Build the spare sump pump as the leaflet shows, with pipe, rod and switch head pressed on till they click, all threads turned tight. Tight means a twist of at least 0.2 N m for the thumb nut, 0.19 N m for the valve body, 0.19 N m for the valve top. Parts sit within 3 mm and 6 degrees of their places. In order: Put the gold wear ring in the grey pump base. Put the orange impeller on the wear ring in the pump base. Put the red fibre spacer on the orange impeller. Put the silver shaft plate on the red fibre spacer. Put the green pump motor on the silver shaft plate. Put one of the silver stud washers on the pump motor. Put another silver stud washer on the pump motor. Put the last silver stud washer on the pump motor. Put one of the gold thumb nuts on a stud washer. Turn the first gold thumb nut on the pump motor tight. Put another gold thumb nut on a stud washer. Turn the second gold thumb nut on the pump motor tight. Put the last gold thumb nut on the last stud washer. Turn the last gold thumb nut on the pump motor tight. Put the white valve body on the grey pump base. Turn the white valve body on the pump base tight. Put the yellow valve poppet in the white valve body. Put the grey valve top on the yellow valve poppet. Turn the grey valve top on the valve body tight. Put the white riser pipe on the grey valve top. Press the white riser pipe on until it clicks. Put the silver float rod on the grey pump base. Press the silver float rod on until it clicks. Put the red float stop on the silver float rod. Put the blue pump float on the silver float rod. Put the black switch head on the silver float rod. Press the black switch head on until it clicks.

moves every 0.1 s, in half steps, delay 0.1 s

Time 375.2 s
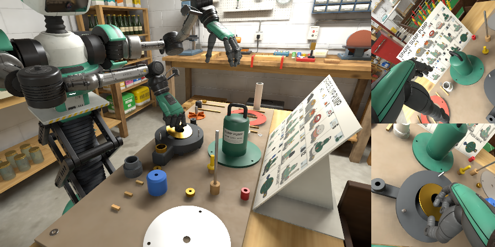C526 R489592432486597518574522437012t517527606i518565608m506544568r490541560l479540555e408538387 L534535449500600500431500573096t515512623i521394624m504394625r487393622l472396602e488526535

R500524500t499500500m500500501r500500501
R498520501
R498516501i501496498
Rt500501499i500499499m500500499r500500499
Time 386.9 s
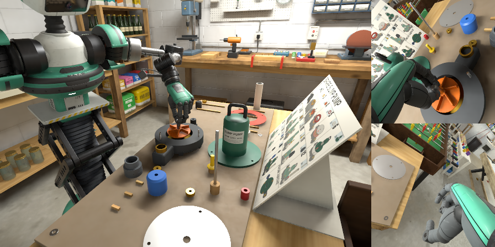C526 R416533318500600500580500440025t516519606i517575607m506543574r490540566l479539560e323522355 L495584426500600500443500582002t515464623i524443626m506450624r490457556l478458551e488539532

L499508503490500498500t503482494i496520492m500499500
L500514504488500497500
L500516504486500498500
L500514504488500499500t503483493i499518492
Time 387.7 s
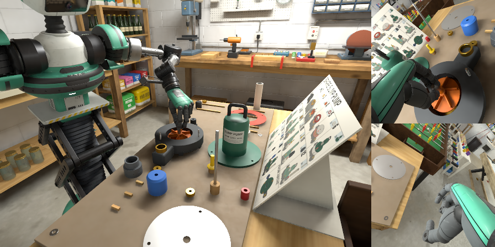C526 R416533318500600500580500440025t516519606i517575607m506543574r490540566l479539560e323522355 L496589427502599490443510582002t514463623i524443626m506449624r490457556l478458551e485540537

L500510500t503488496i497513495
L498506501t503497499i494502499
Lt503503501i496495501
Lt503503501i497497501m500499500
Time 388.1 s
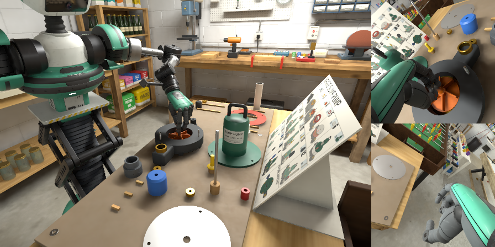C526 R416533318500600500580500440025t516519606i517575607m506543574r490540566l479539560e323522355 L495591427502599490443510582001t512463623i525442626m506450623r490457556l478458551e485541537

Lt502503500i498498500m500497500
Lt501503500i498498499m500495500
Lt501507500i499494499m500490501r500501501l500501501
Lt501510501i500490499m500483502r500501502
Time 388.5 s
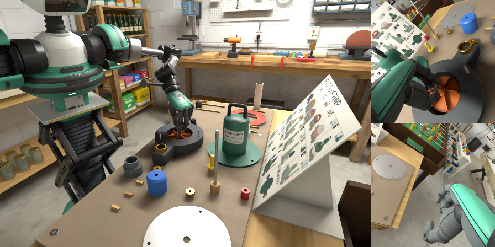C526 R416533318500600500580500440025t516519606i517575607m506543574r490540566l479539560e323522355 L496591427502599490443510582008t514466623i523439626m506447623r490457556l478458551e485541537

Lt501508501i500493500m500487502r500502506l501502505
Lt501503501i501497500r500501504l501501504
Li500501500m501499500r500502507l501501506
Lr500501505
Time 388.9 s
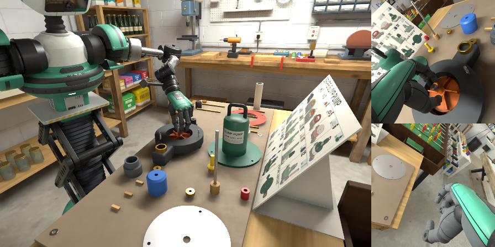C526 R416533318500600500580500440025t516519606i517575607m506543574r490540566l479539560e323522355 L496591427502599490443510582027t515474624i524432626m506432625r490459562l478460556e485541537

Li500501500l500501504
Lr500500502l500500502
hold
L500498500
L500486500
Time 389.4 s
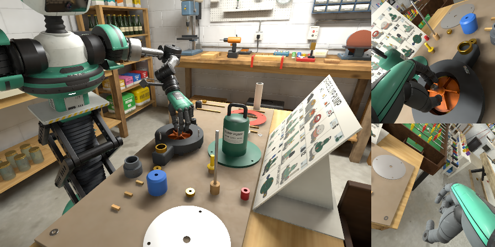C526 R416533318500600500580500440025t516519606i517575607m506543574r490540566l479539560e323522355 L496591427502599490443510582026t515474624i524433626m507433625r490460566l478461560e485541537

L500470500
L501456502
L508450503
L538464511500498500500
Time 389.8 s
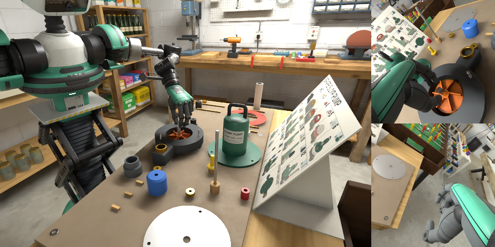C526 R416533318500600500580500440025t516519606i517575607m506543574r490540566l479539560e323522355 L496583427502599490443510582026t515474624i524433626m507433625r490460566l478461560e485538538

L572486521500496500500
L590510530500496500500
L594526530500496500500
L593534529500494500500
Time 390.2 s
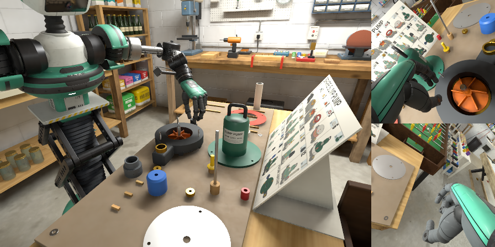C526 R416533318500600500580500440025t516519606i517575607m506543574r490540566l479539560e323522355 L514583433502599490441509580026t515474624i524433626m507433625r490460566l478461560e484536541

L585536526
L563528521
L539516512499498498500
L519508507
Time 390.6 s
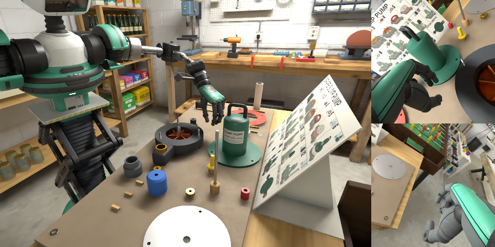C526 R416533318500600500580500440025t516519606i517575607m506543574r490540566l479539560e323522355 L528589438502599490439509579026t515474624i524433626m507433625r490460566l478461560e483537542

L504502503500498500500
hold
hold
B501500501
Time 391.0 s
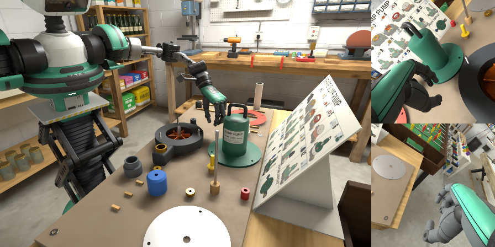C526 R416533318500600500580500440025t516519606i517575607m506543574r490540566l479539560e323522355 L528590438502599490438509578026t515474624i524433626m507433625r490460566l478461560e483538542

B505500510
B513500526
L504502498 B521500543
B528501555
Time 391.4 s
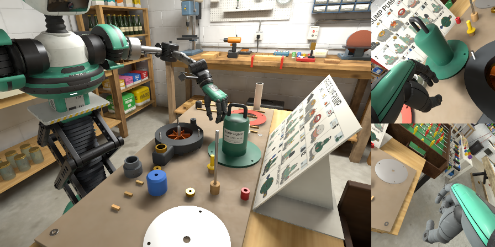C526 R430533318501600500584499445025t516519606i517575607m506543574r490540566l479539560e335522348 L534589446504599490433510574026t515474624i524433626m507433625r490460566l478461560e482537546

B531501561
B531501561
B527501555
B521500543
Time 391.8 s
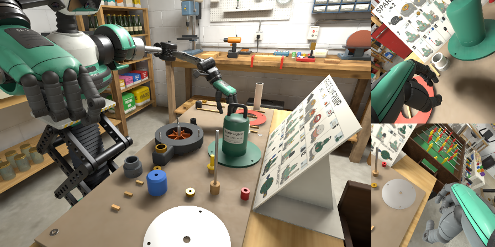C526 R469534322500600500592500461025t516519606i517575607m506543574r490540566l479539560e369522335 L548590467505599491421509560026t515474624i524433626m507433625r490460566l478461560e478538556

B512500526
hold
hold
hold
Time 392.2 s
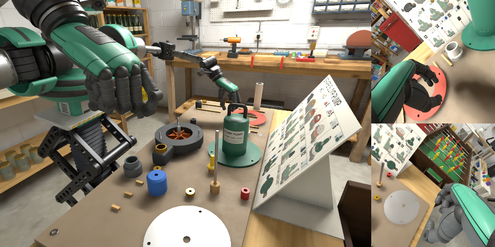C526 R477533325500600500594500466025t516519606i517575607m506543574r490540566l479539560e377522333 L550590473505599491418509557026t515474624i524433626m507433625r490460566l478461560e476538559

hold
hold
hold
hold
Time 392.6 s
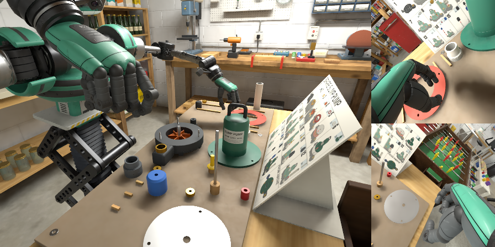C526 R477534325500600500594500466025t516519606i517575607m506543574r490540566l479539560e377522333 L550590473505599491418509557026t515474624i524433626m507433625r490460566l478461560e476538559

hold
hold
R500498500 L500498500
R500496500e506510499 L500498500e500508502
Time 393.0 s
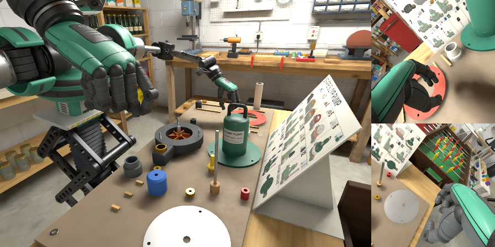C526 R477533325500600500594500466025t516519606i517575607m506543574r490540566l479539560e377522333 L549590473505599491418509557026t515474624i524433626m507433625r490460566l478461560e476538559

Re512520496 L500496500e503518504
Re516528496 Le503524506
Re518530495 Le503526506
R500496500e518528495 L502496500e503526504
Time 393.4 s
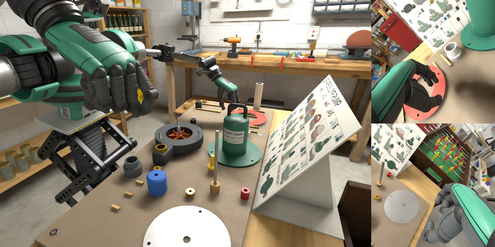C526 R477533325500600500594500466025t516519606i517575607m506543574r490540566l479539560e380527332 L549590473505599491418509557026t515474624i524433626m507433625r490460566l478461560e477542559

Re518528495 L500498500e505526503
R500500500e516522496 L500498502e503520504
Re512518496 L500502500e502518502
L500498500
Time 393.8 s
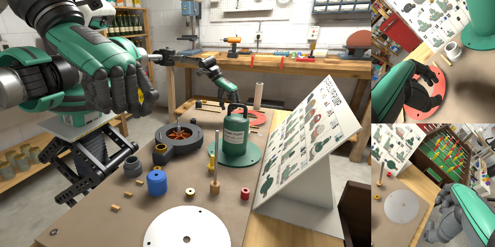C526 R477533325500600500594500465025t516519606i517575607m506543574r490540566l479539560e383532331 L550590473505599491418510557026t515474624i524433626m507433625r490460566l478461560e477547560

hold
hold
hold
hold
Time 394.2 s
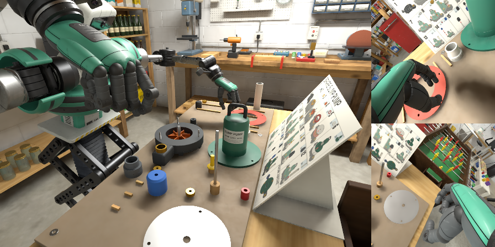C526 R477533325500600500594500465025t516519606i517575607m506543574r490540566l479539560e383532331 L549590473505599491418510557026t515474624i524433626m507433625r490460566l478461560e477547560

hold
Lt500502501i500497501m499501499
Lt500512502i499486502m499512491
Lt500525501i496473501m499523473
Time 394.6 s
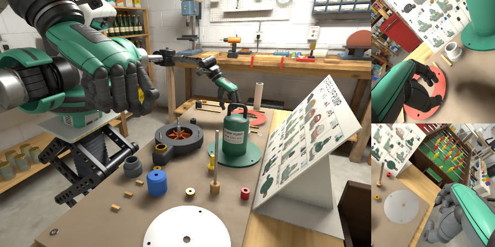C526 R477533325500600500594500466025t516519606i517575607m506543574r490540566l479539560e383532331 L549590473505599491418510557029t515477625i523428627m506436623r490460566l478461560e477547560

Lt500533499i494468498m500521459
Lt500528497i494476496m501509465
Li495488496m501501477
Lm500500490
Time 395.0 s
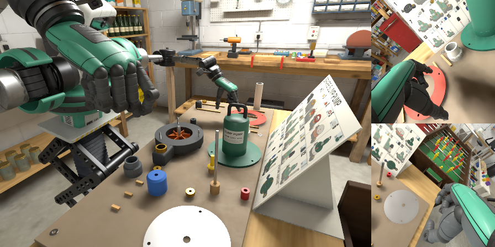C526 R477533325500600500594500465025t516519606i517575607m506543574r490540566l479539560e383532331 L549590473505599491418509557069t515511623i517397625m506456579r490460566l478461560e477547560

Lm500501495
hold
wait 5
L500498500t500497501i500499500
L500490500500494500500t500489501i500505500
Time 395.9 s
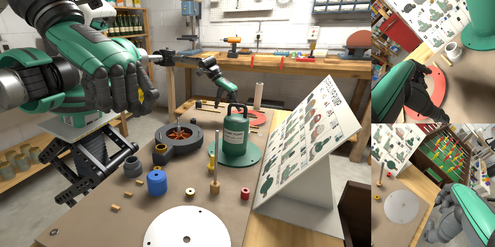C526 R477533325500600500594500465025t516519606i517575607m506543574r490540566l479539560e383532331 L549590473505599491418509557069t515512623i515399625m506456574r490460566l478461560e477547560

L502482498502486500500t500485501i500511500
L505480495502470502500t500486499i500511498
L509484493503454504500t500490494i500511491
L513494492505444503500t500489487i500512483
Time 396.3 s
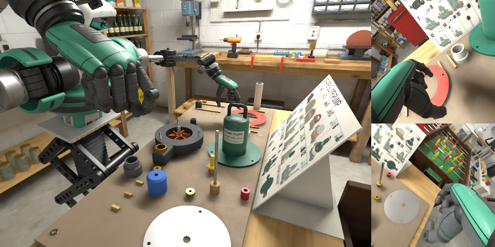C526 R477533325500600500594500465025t516519606i517575607m506543574r490540566l479539560e383532331 L551586472505600493408508538045t515495623i515413623m506457574r490460566l478461560e480548557

L515504490507438503500t502489490i500507494
L517514489505434505500t500492498i500505499m500500498r500500498l501500498
L517520489503434506500t500499495i501501495m500500499r499500500l501500500
L517526491505436505500t499499496i500501498r499500500
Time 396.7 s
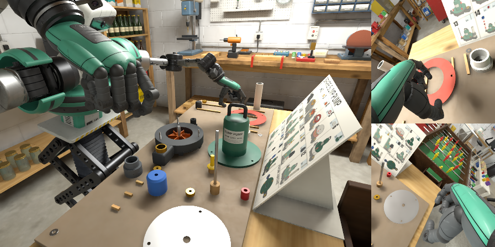C526 R477533325500600500594500465025t516519606i517575607m506543574r490540566l479539560e383532331 L554589470504600498400503491030t516484614i516422614m506456573r490460565l479461559e489554545

L517530491505436505500t500494495i500505499m500500498r500500499l500500499e536518430
L515536492503442504500t500500496i500499497m500500501r500500501l500500501
L511538492503450504500t500499500i500503497m500500501r501500500l500500499
L505536495501466504500t500504499i500496498m500500502r500500501l500500501
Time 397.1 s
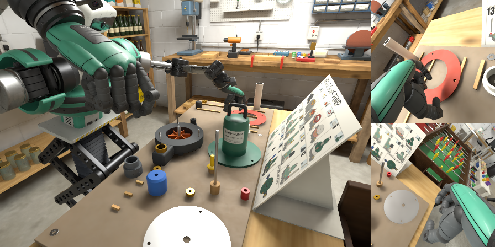C526 R477534325500600500594500465025t516519606i517575607m506543574r490540566l479539560e383532331 L557596469500600500414500450027t516483608i516423609m506457574r490460566l479461559e495558531

L502528498500482502500t500499499i500500501
L500516500t500501498i500498498
hold
L500500502
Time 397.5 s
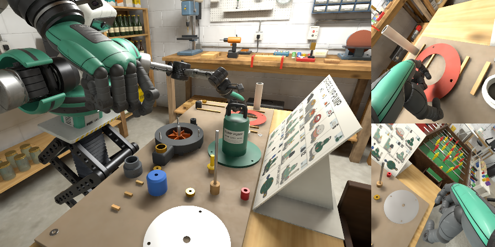C526 R477533325500600500594500466025t516519606i517575607m506543574r490540566l479539560e383532331 L557600468499600500418499443029t516484607i516422608m506456574r490460566l478461560e496560529

hold
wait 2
L500506500500500498500
L500514500
L500522502
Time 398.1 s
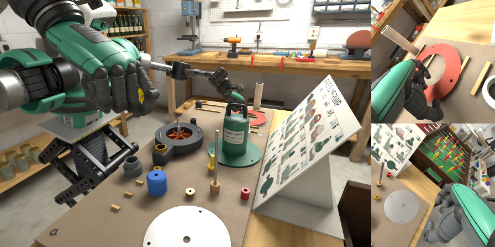C526 R477533325500600500594500466025t516519606i517575607m506543574r490540566l479539560e383532331 L558601468500600500418500443030t516484607i516422607m506456574r490460566l478461560e496560529

L500526502
L500524500
L500518500
L500508500
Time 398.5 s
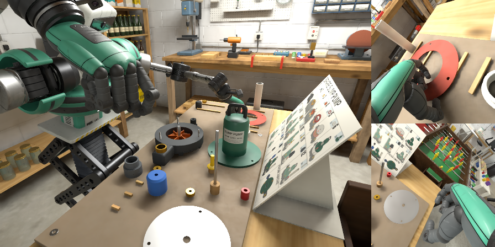C526 R477533325500600500594500465025t516519606i517575607m506543574r490540566l479539560e383532331 L558606469500600500418500443030t516484607i516422607m506456574r490460566l478461560e495562529

hold
hold
Lt501495499i501505500
hold
Li501505500
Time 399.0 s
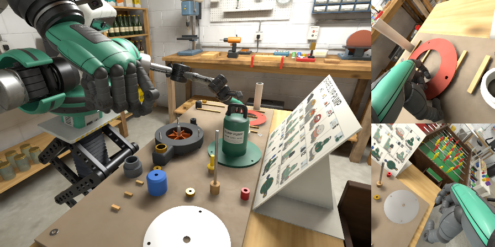C526 R477533325500600500594500465025t516519606i517575607m506543574r490540566l479539560e383532331 L558607469500600500418500443026t516482607i516424608m506456574r490460566l478461560e495562529

Lt500497500i500505500
Li500505500
Lt500498500i500502500
Lt500499500i500502499m500500499
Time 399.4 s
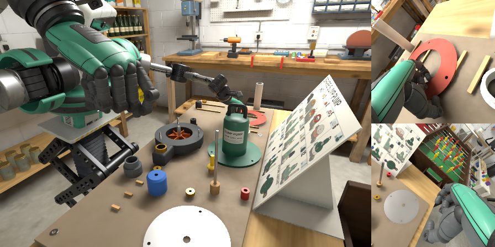C526 R477533325500600500594500465025t516519606i517575607m506543574r490540566l479539560e383532331 L558607469500600500418500443021t516479607i517429608m506456574r490460566l478461560e495562529

Lt500496499i501505498m500500497r500500497l501500497
Lt501492498i502509497
Li501508497m500500497r500500497
Lt501494498i501506499m500500497r500500497l501500498
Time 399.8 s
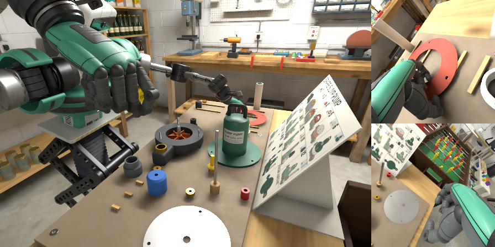C526 R477533325500600500594500466025t516519606i517575607m506543574r490540566l479539560e383532331 L558607469500600500418500443019t516478606i517431607m506456572r490460563l479461557e495562529

Lt500497499i500503500m500500497l500500498
Lm500500497r500499498l500499498
hold
hold
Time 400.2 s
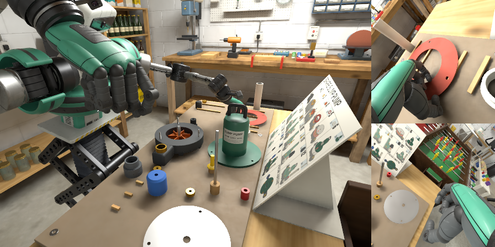C526 R477533325500600500594500465025t516519606i517575607m506543574r490540566l479539560e383532331 L558607469500600500418500443019t516478607i517430607m506456568r490459561l479460555e495562529

hold
L500494500m500500501r500500501l500500501
L500484500m500500502
L500470500t501497499
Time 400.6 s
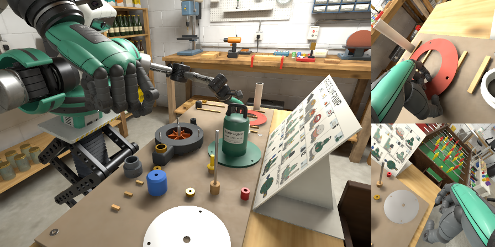C526 R477534325500600500594500465025t516519606i517575607m506543574r490540566l479539560e383532331 L558605469500600500418500443019t516477606i517430608m506456568r490459561l478460555e495562529

L500462500
L498466500
L498474500e502484502
L500486502
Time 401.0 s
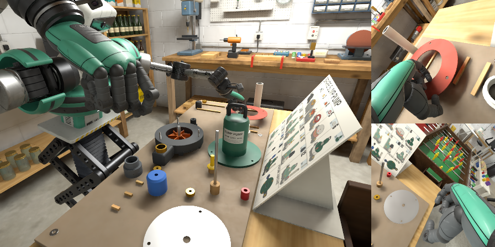C526 R477533325500600500594500466025t516519606i517575607m506543574r490540566l479539560e383532331 L557598469500600500418500443019t517477606i517430608m506456569r490459561l478460555e496559529

hold
hold
hold
L495490497500502500500
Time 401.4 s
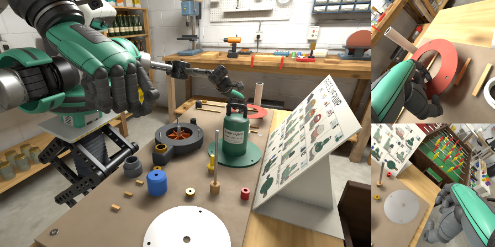C526 R477534325500600500594500466025t516519606i517575607m506543574r490540566l479539560e383532331 L558598469500600500418500443019t517477606i517430608m506456569r490459561l478460555e496559529

L489480494500504500500
L472472486500508498500
L454470476502512498500
L434472467502514500500
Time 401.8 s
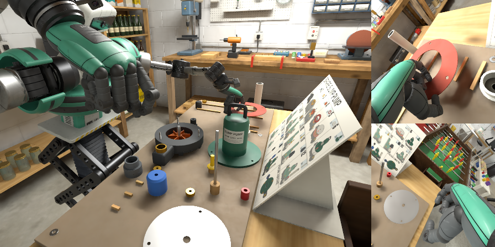C526 R477533325500600500594500465025t516519606i517575607m506543574r490540566l479539560e383532331 L552593466501600500415501448019t517477606i517430608m506456569r490459561l478460555e496558530

L419474459500514500500
L412478454500514500500e506498489
L410480455500516500500e511478482
L410482455502516502500e515466478
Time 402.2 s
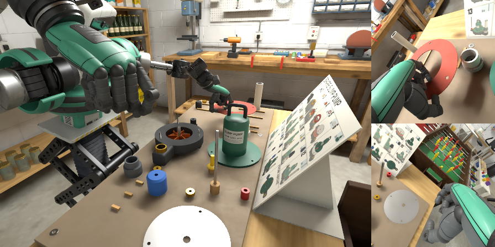C526 R477534325500600500594500465025t516519606i517575607m506543574r490540566l479539560e383532331 L534588456502600500409502458019t517477606i517430608m506456569r490459561l478460555e497556528

L410484455502514502500e516458473
L410486455500514502500e517450467
L410486455500514500500e516446461
L410488455500514500500e513446452
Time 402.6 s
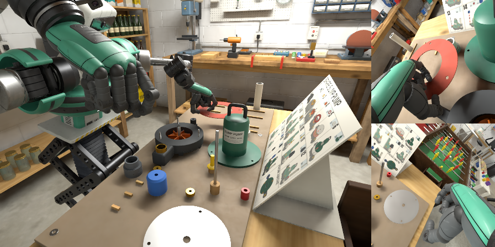C526 R477534325500600500594500465025t516519606i517575607m506543574r490540566l479539560e383532331 L515585445502600501405502468019t517477606i517430608m506456569r490459561l478460555e501546521

L410490455500514502500e510448444
L410492455502516502500e506452434
L410494455502516500500e504456429
L410494455500514500500e497448424
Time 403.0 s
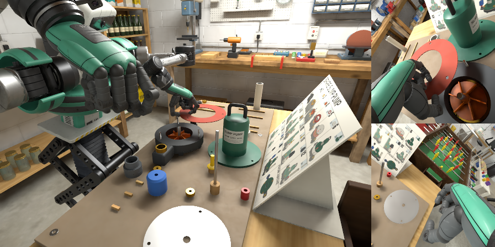C526 R477533325500600500594500465025t516519606i517575607m506543574r490540566l479539560e383532331 L495583435503600501402503479019t517477606i517430608m506456569r490459561l478460555e503536507

L413498456500514502500e488438421
L426504463500514502500e484442432
L441512470500512500500e482448444
L463516481500508500500e484466460
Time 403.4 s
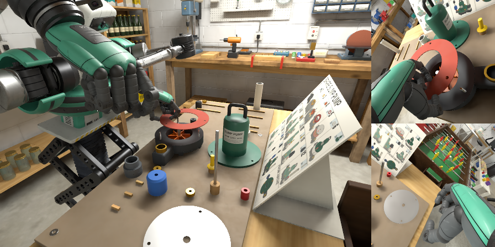C526 R477534325500600500594500465025t516519606i517575607m506543574r490540566l479539560e383532331 L479585426503600501401503489019t517477606i517430608m506456569r490459561l478460555e500523491

L482516490500506500500e491484479
L493510497e497492494
hold
hold
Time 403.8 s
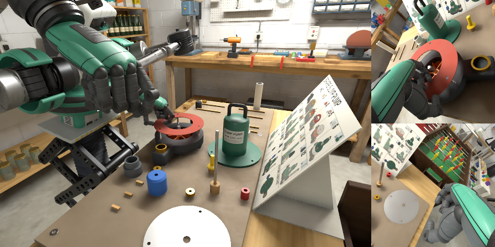C526 R477533325500600500594500466025t516519606i517575607m506543574r490540566l479539560e383532331 L477587425503600501400503491019t517477606i517430608m506456569r490459561l478460555e499521489

hold
L500506500e500496500
L500512500500498500500e497490496
L500514500e495490493
L500512500e495488495
